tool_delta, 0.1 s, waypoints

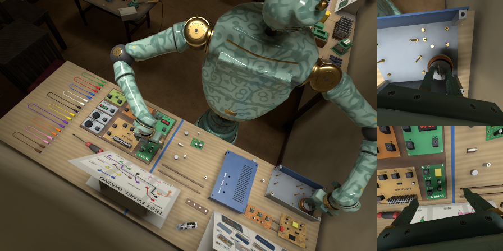R -97 904 350, 1 100 -1, 94 -1 -33, 110. L 688 965 85, 0 100 -1, 69 0 -72, 28. Base. Camera 1034, 9 89 44, 100 -10 0

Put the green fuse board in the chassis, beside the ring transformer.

R499500500499499500500 L500501500500500499500 B500500500
